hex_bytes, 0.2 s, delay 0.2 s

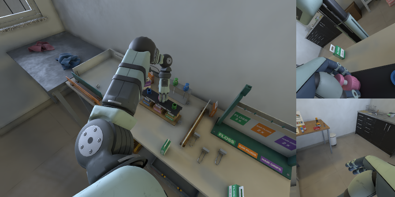R 549 190 -175, 68 73 12, -6 21 -97, 81, tips 13 -10 103, 18 89 104, 3 90 105, -11 90 102. L 73 571 484, 0 100 -1, 3 1 100, 28, tips 13 -17 105, 17 -59 106, 3 -57 105, -10 -52 102. Base. Head 58 50. Camera 1515, 0 77 64, 100 0 0

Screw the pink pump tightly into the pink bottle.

8028038038008008000008008008008008008008008008008008008008017FF7FA8047FD68C59A7F485D7FA8007B08018007A9801800788800800800800800800
